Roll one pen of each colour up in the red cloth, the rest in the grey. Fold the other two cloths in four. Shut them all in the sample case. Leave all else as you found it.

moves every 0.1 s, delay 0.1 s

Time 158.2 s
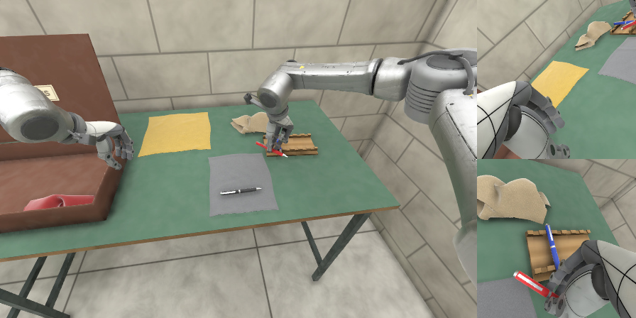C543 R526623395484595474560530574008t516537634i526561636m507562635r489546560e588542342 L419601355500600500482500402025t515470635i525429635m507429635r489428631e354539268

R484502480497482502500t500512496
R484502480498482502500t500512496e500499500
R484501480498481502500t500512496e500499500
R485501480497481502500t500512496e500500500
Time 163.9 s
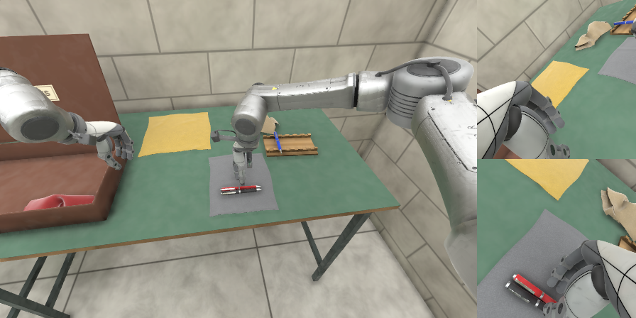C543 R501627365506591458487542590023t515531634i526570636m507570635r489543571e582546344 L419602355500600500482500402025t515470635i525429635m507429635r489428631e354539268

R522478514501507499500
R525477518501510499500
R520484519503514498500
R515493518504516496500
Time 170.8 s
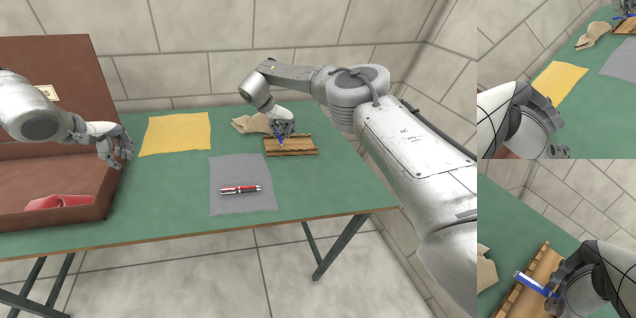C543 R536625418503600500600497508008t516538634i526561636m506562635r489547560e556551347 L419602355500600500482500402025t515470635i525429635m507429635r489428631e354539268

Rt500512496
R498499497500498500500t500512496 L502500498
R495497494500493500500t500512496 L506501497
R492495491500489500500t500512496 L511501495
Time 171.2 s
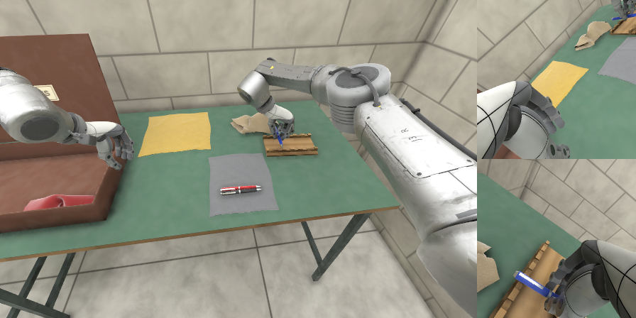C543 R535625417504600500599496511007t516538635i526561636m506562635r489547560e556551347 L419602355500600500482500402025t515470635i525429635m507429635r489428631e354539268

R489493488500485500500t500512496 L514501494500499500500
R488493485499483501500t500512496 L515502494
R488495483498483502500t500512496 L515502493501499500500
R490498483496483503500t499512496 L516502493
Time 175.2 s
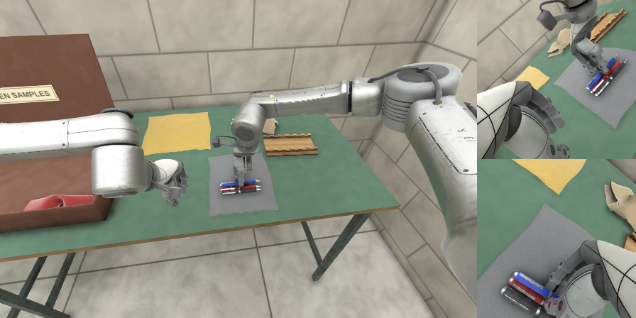C543 R500634367505591458488542590008t516537634i526561636m507562635r489547560e580548345 L458617338500600501487501401025t515470635i525429635m507429635r489428631e370552296

Rt497512497
Rt498506498i499497499m500498499
R500500500t500500499i500499500m500499500
Rt500499500i500501500m500501500
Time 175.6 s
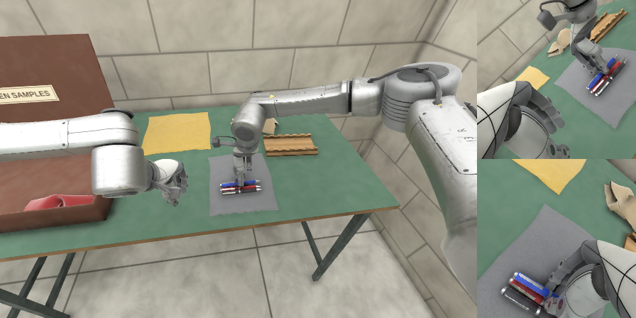C543 R500634367505591458488542590008t516537634i526561636m507562635r489547560e580548345 L458617338500600501487501401025t515470635i525429635m507429635r489428631e370552296

hold
Rt500499500i500501500m500501500
Ri500501500m500501500
Rt499496500i500505500m500505500
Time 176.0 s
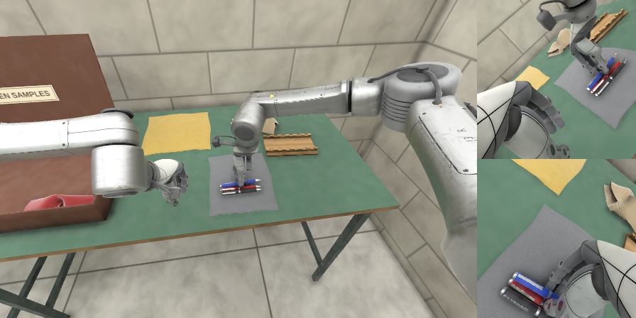C543 R500634367505591458488542590011t516535634i526562636m507563635r489547560e580548345 L458617338500600501487501401025t515470635i525429635m507429635r489428631e370552296

Ri500507500r500498505
Rt500498500m500504500
Ri499502500r500499506
Rr500499506
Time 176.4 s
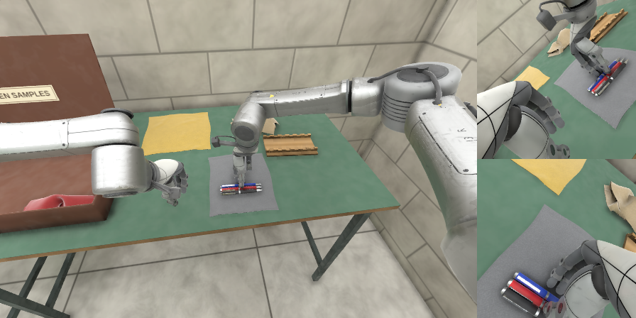C543 R500634367505591458488542590020t515532634i526569636m507568635r489545565e580548345 L458617338500600501487501401025t515470635i525429635m507429635r489428631e370552296

Rr500499505
Rr500499504
R500499500
hold
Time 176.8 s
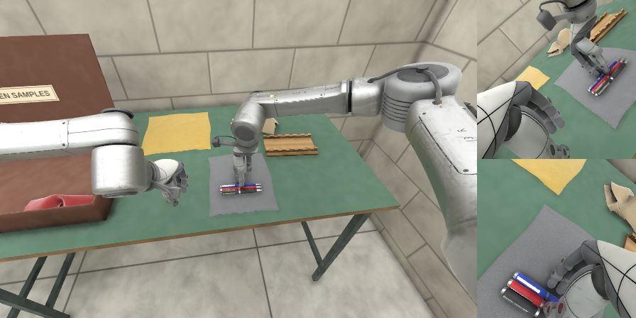C543 R500634367505591458488542590020t516532634i525569636m507569635r489544571e580548345 L458617338500600501487501401025t515470635i525429635m507429635r489428631e370552296

hold
hold
hold
hold
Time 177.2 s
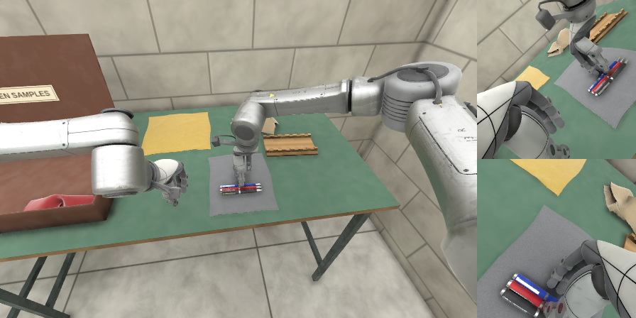C543 R500634367505591458488542590020t516532634i525569636m507569635r489544571e580548345 L458617338500600501487501401025t515470635i525429635m507429635r489428631e370552296

hold
R501494499t500498500i500503500m500503500 L505502500
R501487499 L511504500
R504483497502498501500m500502500 L516506501
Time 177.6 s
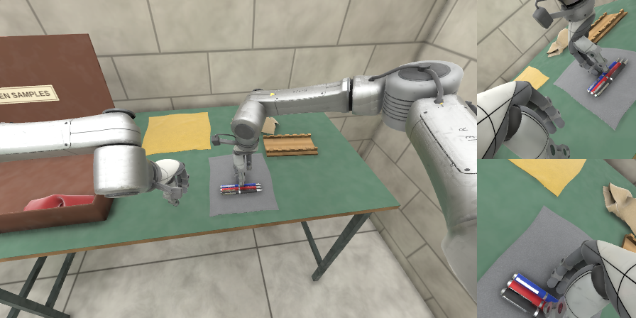C543 R500632367505591458488542590022t515531634i525570636m507570635r489544571e581548345 L460617339500600501487501401025t515470635i525429635m507429635r489428631e371552297

R509483493504497501500 L519508502
R515488488507495502500 L521509501
R519494485509493503500 L521509501
R521497483510492503500 L520509502
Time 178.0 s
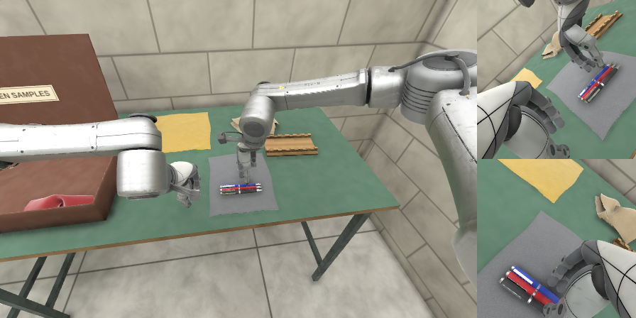C543 R504626364505594466482535592025t515530634i525572636m507571635r489544571e586542343 L467620340500600501487501401025t515470635i525429635m507429635r489428631e377556304

R521498483510492503500 L519510503
R520500482510493503500 L519511502
R520503481510493503500 L519511502
R517507480511493502500 L519511502
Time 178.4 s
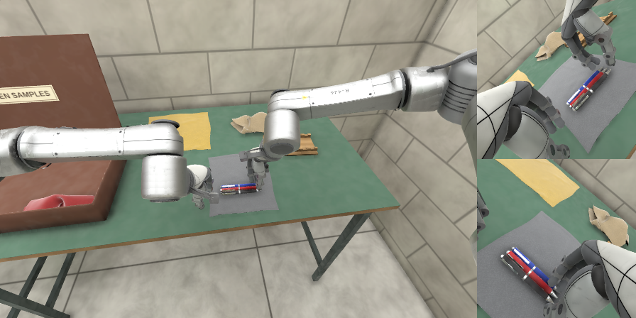C543 R513626358503598481470519594025t515530634i525572636m507571635r489544571e599539338 L476624341500600501487501401025t515470635i525429635m507429635r489428631e385561310

R514510479511493502500e515501491 L518512502
R511511481510494502500e512503493 L515512502
R509510484508496501500e512509494 L511511501
R507508488506497501500e509509495 L508509500
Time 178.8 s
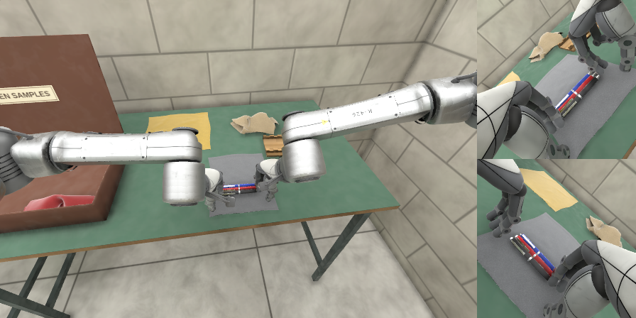C543 R519630351500600496461504592025t515530634i525572636m507571635r489544571e607540334 L482629343500600501487501401025t515470635i525429635m507429635r489428631e392565314

R505506492505497500500 L505507500
R502503495 L502504499
hold
hold
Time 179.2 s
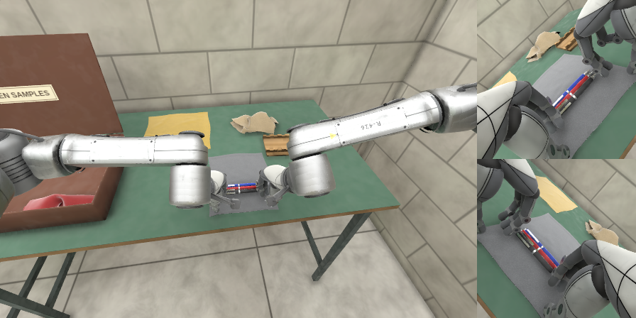C543 R521631349500600502458498591025t515530634i525572636m507571635r489544571e610542332 L484631343500600501487501401025t515470635i525429635m507429635r489428631e394567315

hold
R500505501 L500505501
R500509502 L499509502
R500511502 L499510502
R500509500 L500509501
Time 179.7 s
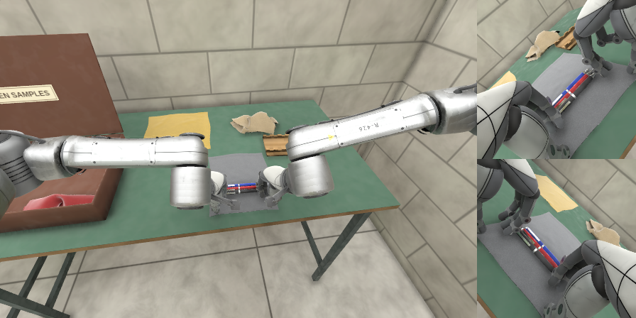C543 R521633349500600502458499591025t515530634i525572636m507571635r489544571e609543333 L484633344500600501487501401025t515470635i525429635m507429635r489428631e394568315

R500507499 L500507499
R500504499 L500505499
R499502499
hold
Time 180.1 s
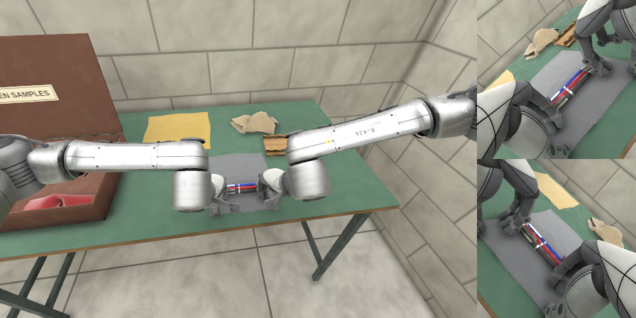C543 R521636350500600501458499591025t515530634i525571636m507571635r489544571e609545333 L484636344500600501487501401024t515470635i525429635m507429635r489428631e395570315

Ri500500499
hold
Rt500502500i500497500m500498500 Lt500497500i500502500m500502500r500502500
R500502500t501505500i500496500m500495500 L500502500t501494500i500505500m500505500r500505500
R499502501i500496500m500495500 L500502501m500505500r500505500
R499502502t501505500i500495500m500494500 L500502502t501494500i500505500m500505500r500505500
